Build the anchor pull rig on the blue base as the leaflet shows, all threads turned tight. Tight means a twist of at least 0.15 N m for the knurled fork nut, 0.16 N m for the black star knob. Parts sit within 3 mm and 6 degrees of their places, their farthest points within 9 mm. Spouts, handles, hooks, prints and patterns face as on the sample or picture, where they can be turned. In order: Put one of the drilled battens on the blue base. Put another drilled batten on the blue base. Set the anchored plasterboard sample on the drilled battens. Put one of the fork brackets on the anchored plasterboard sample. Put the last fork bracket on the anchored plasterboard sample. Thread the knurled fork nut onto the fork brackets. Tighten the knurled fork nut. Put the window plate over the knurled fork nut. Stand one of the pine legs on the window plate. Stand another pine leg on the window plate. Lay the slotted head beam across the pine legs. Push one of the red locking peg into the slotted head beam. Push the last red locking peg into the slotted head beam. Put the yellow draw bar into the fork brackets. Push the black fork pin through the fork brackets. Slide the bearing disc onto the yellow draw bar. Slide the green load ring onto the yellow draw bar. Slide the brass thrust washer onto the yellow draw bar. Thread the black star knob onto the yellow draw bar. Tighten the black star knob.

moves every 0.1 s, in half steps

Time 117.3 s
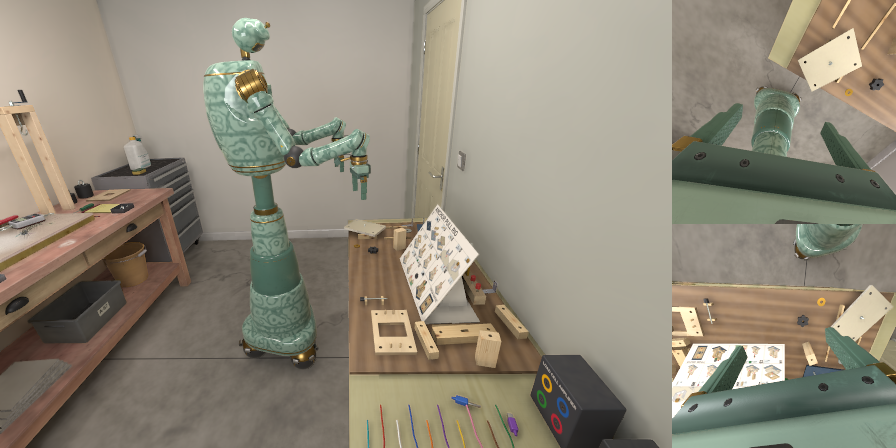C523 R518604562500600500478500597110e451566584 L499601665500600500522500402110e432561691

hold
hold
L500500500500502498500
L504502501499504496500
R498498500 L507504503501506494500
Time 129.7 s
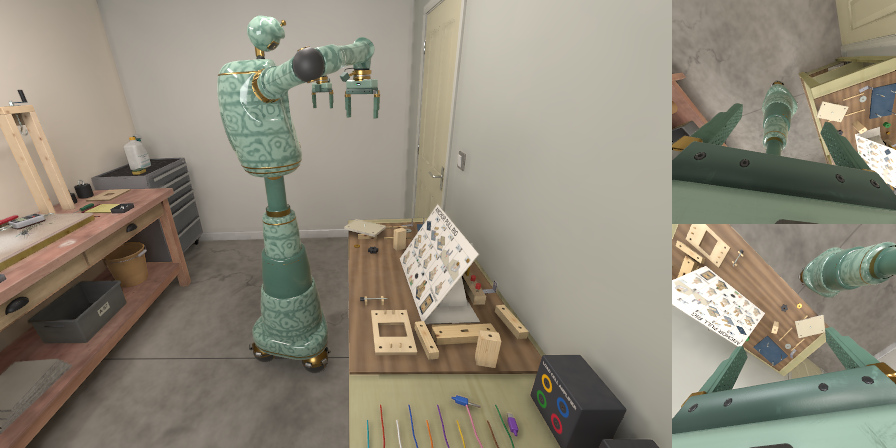C523 R524528567500600500419500559110e479483510 L481528731500600500580500440110e418483768

B528480502
B526480502
B524482502
B521484502
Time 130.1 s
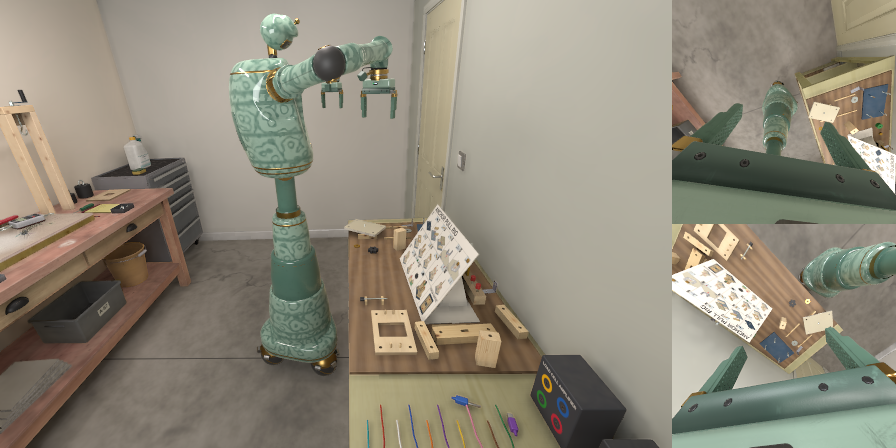C523 R537528562499600500419499558110e493483504 L493528726500600500580500441110e430483762

B517487502
B513490502
B509494501
hold
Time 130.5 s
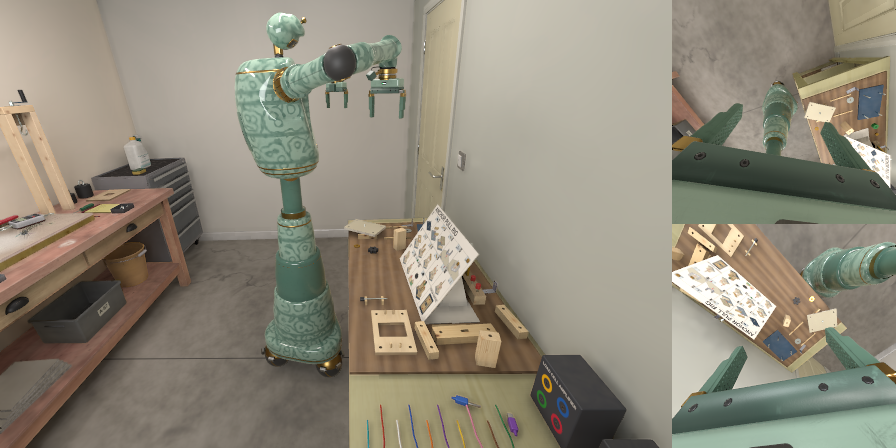C523 R544528560499600500418499558110e501483502 L500528724500600500581500441110e436483759

hold
hold
hold
hold
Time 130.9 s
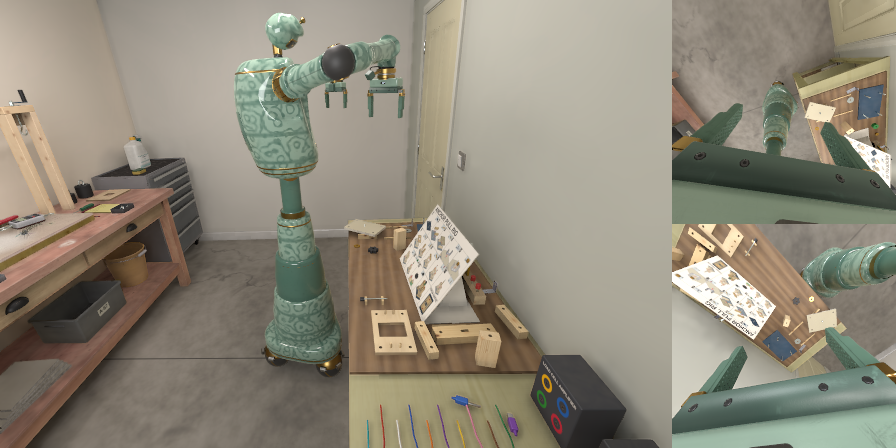C523 R543528560500600500418500558110e501483502 L499528724500600500581499441110e437483759

hold
hold
hold
hold
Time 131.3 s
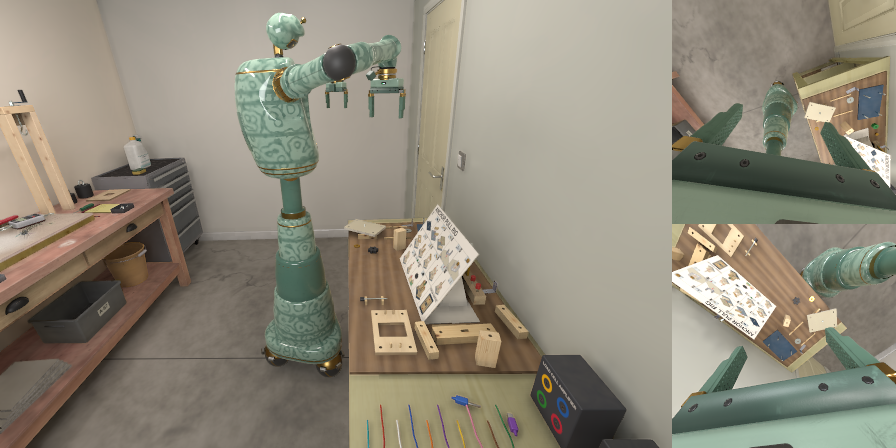C523 R544528560499600500418500558110e501483502 L499528724500600500581500441110e437483759

R498500500 L498500500
R500504500 L500504500
R500512500e502520500 L500512500e500518500
R500518498e502532500 L500518500e502528502
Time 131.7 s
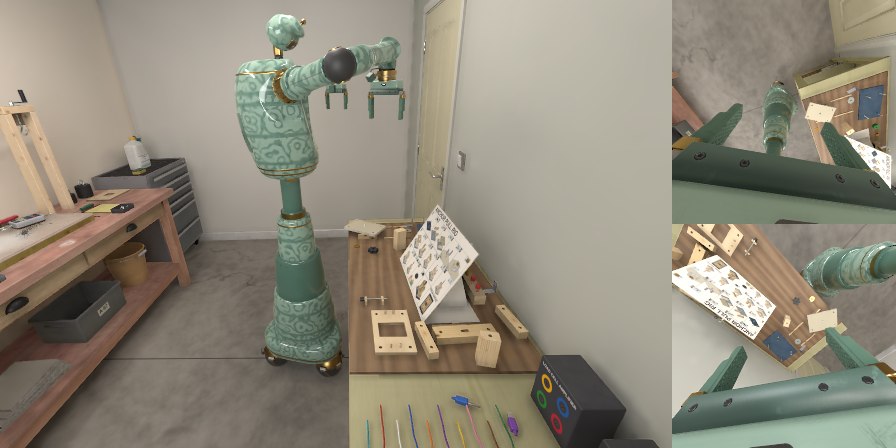C523 R544529560500600500418500558110e501485502 L499530724500600500581500441110e437484759

R500524498e502536500 L500524500e502532502
R500528500e502536502 L500528500e502534500
R498536500e502544502 L498536498e500542500
R500540500e502550502 L498540498e502548502
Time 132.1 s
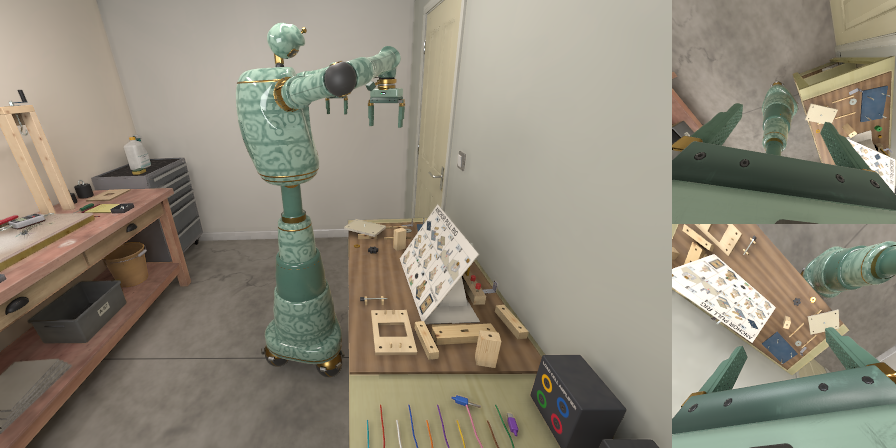C523 R544537560500600500418500558110e501494502 L499538724500600500581500441110e437492760

R500546500e502550500 L500546500e500548502
R500552500e502550500 L500552500e500548502
R500546500e502546500 L500546500e500544502
R498532500e500536500 L498532500e500536500
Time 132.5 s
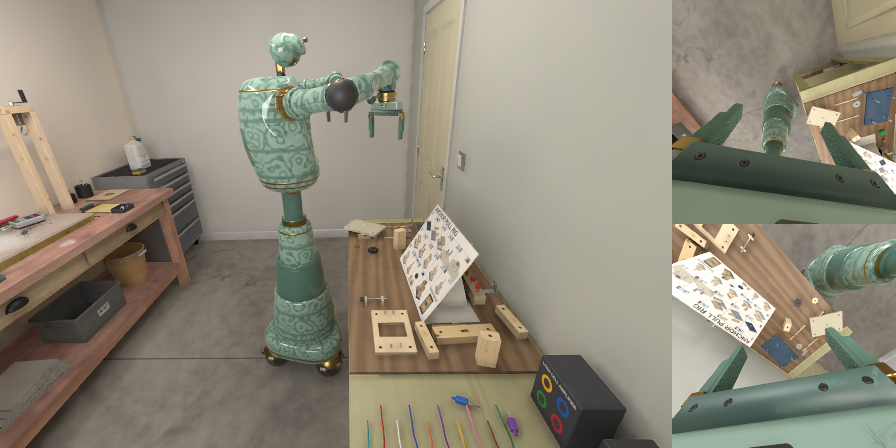C523 R544547560499600500418499558110e502505502 L499547724500600500581500441110e437503760

R498534500e500538500 L498534500e500538500
R498542500e502546500 L498542500e502546500
R500542500e502548500 L500542500e502546502
R500534500e502540500 L500534500e502538500
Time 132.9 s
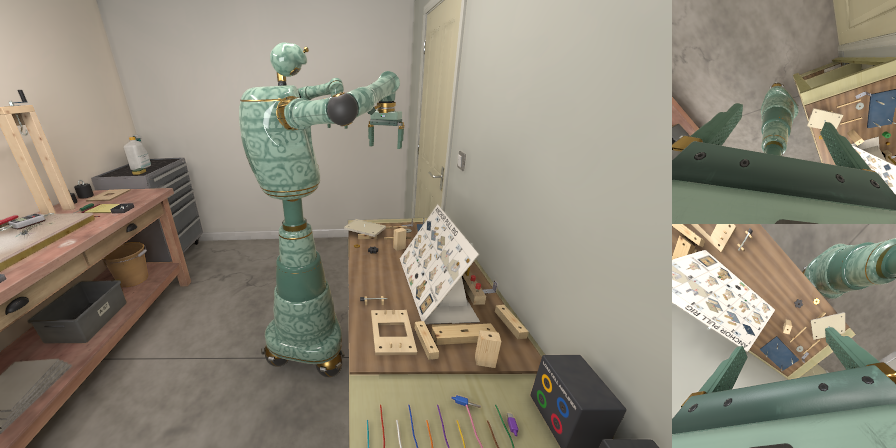C523 R544556560500600500418499558110e502514502 L499556724500600500581500441110e437512760

R500536498e502538500 L500536500e502538500
R498534498e502538500 L500534498e502538500
R498536500e502540500 L500536500e502540500
R500542500e502546502 L500542500e502546502
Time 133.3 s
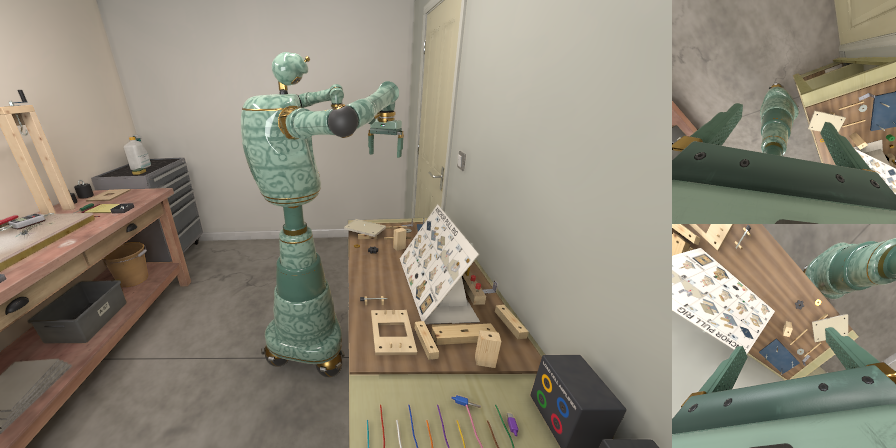C523 R544564560500600500418499558110e502523502 L499564724500600500581500441110e438521760

R500542500e504546501 L500542500e502546502
R500534500e502538500 L500534500e500538502
R500530500e502532500 L498530500e500532500
R498534500e502538500 L498534500e500536500
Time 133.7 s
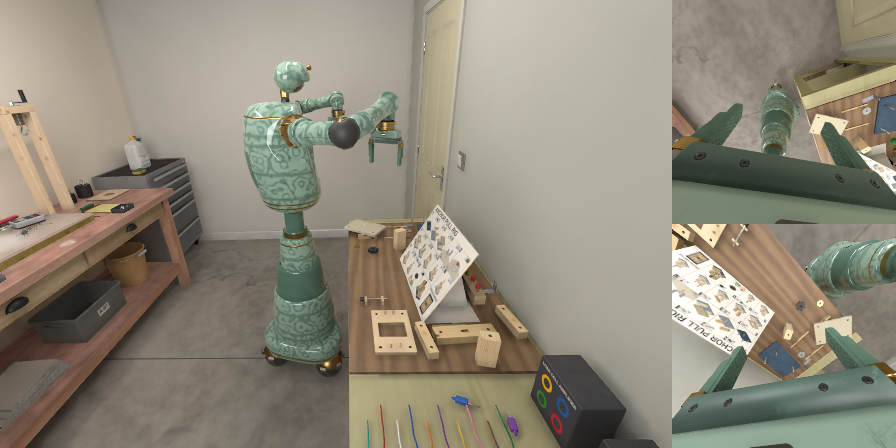C523 R544573560500600500418499558110e503532502 L499573724500600500581500441110e438530760

R498540500e504546499 L498540500e504544499
R500544500e504548499 L500544500e502548502
R502540500e504542499 L500540500e502544502
R500532498e502536500 L500532498e502536502
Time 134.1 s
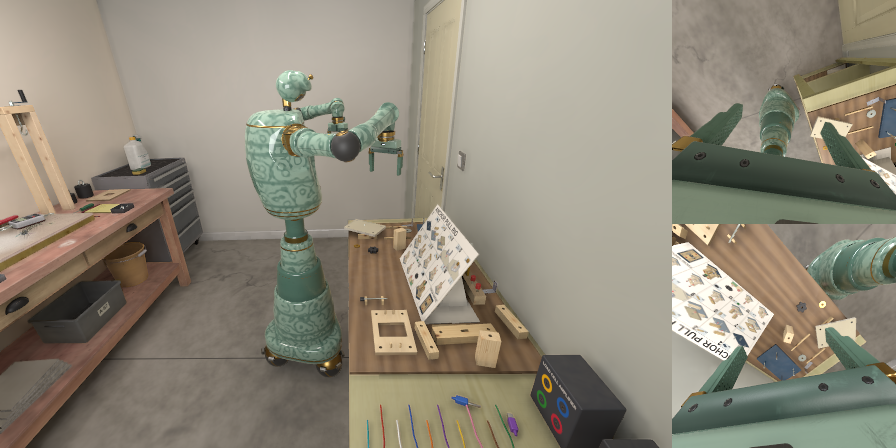C523 R544582560499600500418499558110e503542501 L499582724500600500581500441110e438540761

R498530498e502534500 L500530498e502532502
R498530500e504532501 L498530500e502532500
R500534500e504536501 L500534500e502536502
R500536500e504540501 L500536500e502540502
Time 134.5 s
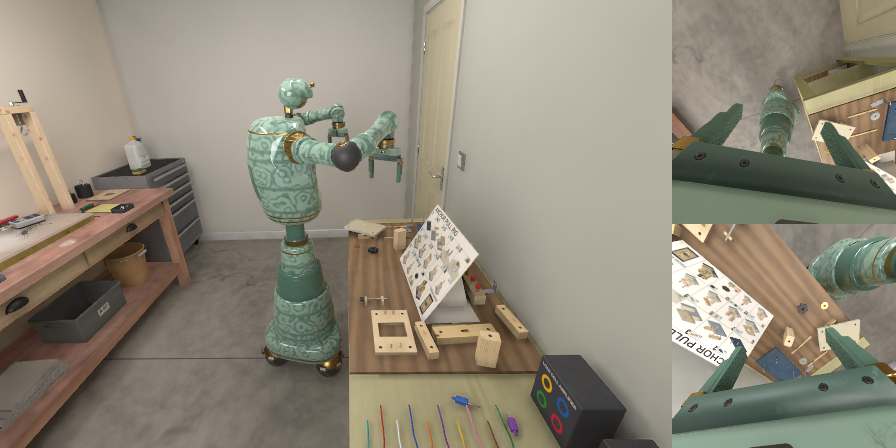C523 R544588560499600500418499558110e504550501 L499589724500600500581500441110e439547761

R500540500e504542499 L500540500e502542502
R500540500e504544501 L500540500e502544502
R500544500e506548501 L498542500e505548503
R500544500e504548499 L498544500e503548504
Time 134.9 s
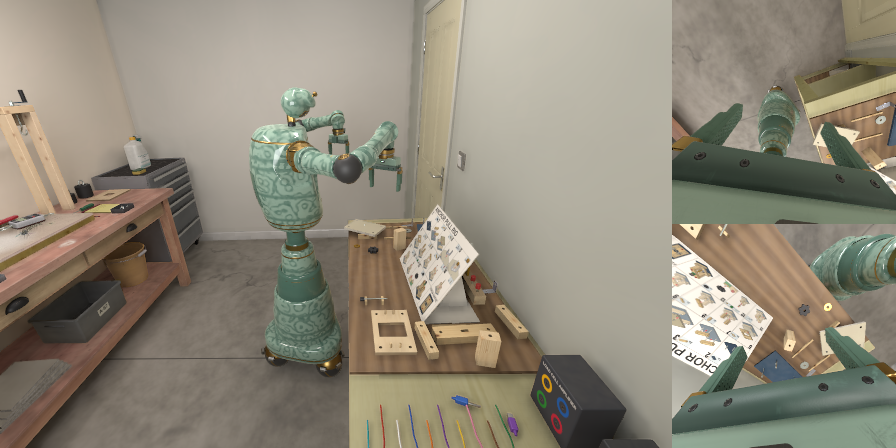C523 R544599560499600500418499558110e505560501 L499599724500600500581500441110e439557762

R498538500e504544499 L500540500e505544503
R498536500e504542501 L500536500e505542503
R500536498e504540501 L500534500e505540503
R500536498e504538499 L500536500e504538501
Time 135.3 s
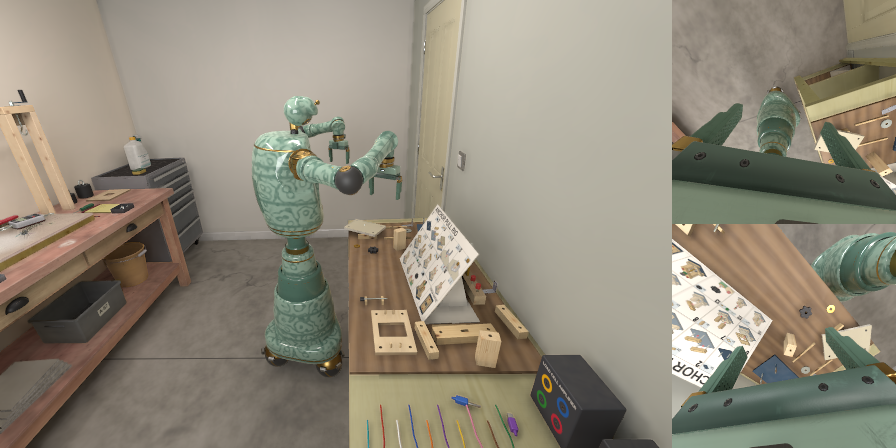C523 R544607560499600500418499558110e505570501 L500607724500600500581500441110e440567762

R500538500e506540501 L498538500e503542504
R500542500e506546501 L498542500e505546503
R498542500e506548501 L500542500e505548503
R498544500e506550501 L500544500e505550503
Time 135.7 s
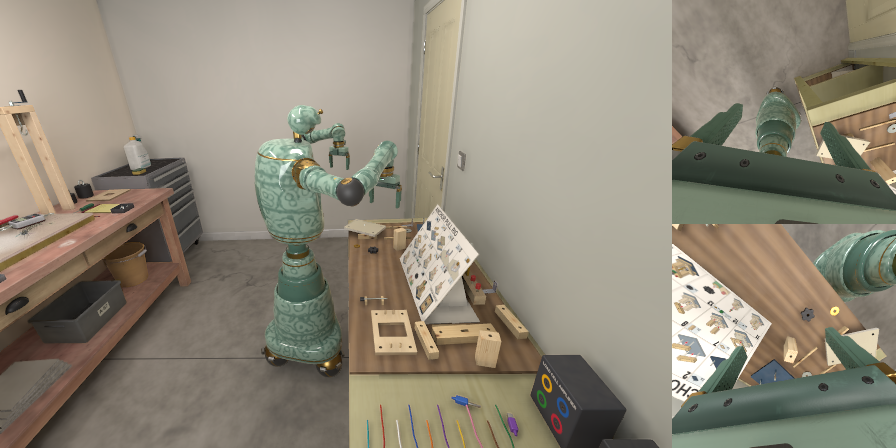C523 R544617560500600500418499558110e506580501 L500617724500600500581500441110e440577763

R500544500e506550501 L500544500e505550503
R500540500e506546501 L498540498e505548503
R498534498e506544501 L498534498e505544503
R498526498e508540501 L498528500e507540503
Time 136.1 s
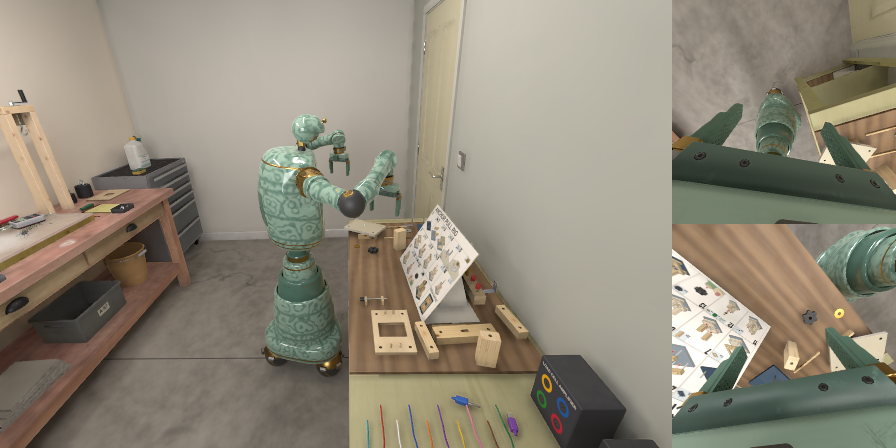C523 R544625560499600500418499558110e507590500 L499625724500600500581500441110e441587764

R498520500e507530503 L500520500e504532501
R498516500e504520501 L500514500e502522500
Re502512502 L498508498e502512502
R498504498
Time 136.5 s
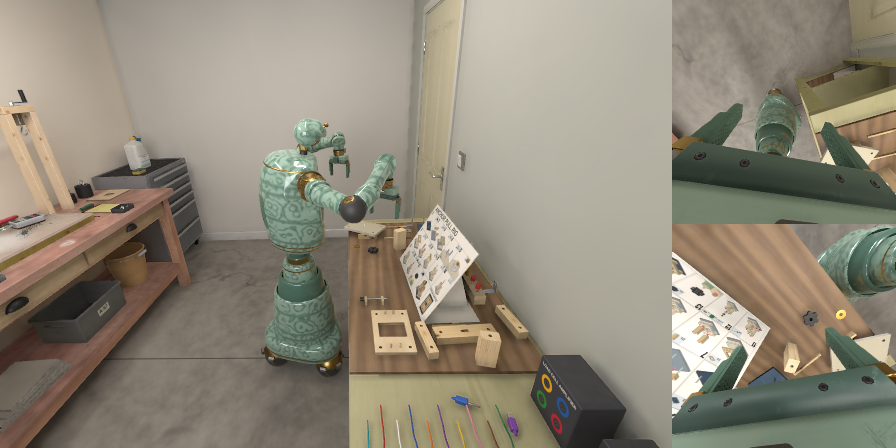C523 R544628560500600501418499558110e508595500 L499628724500600500581499441110e442593764

hold
hold
L498502500
hold
R500502500 L500504500
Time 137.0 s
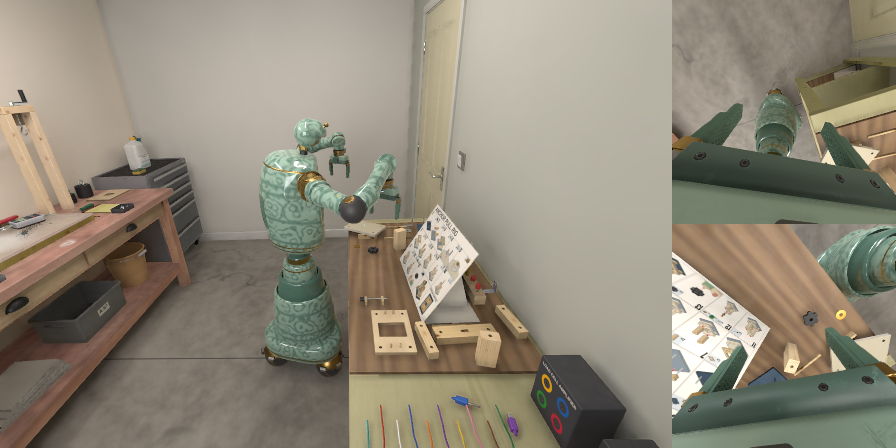C523 R544628560500600501418499558110e508595500 L499628724500600500581500441110e442593764

R500512500498500500500e507518503 L500514500e504518501
R500530500e509540502 L500528500e506538501
R502544502e508550501 L502542502e507548503
R502552502e506552499 L502552502500500502500e507552503
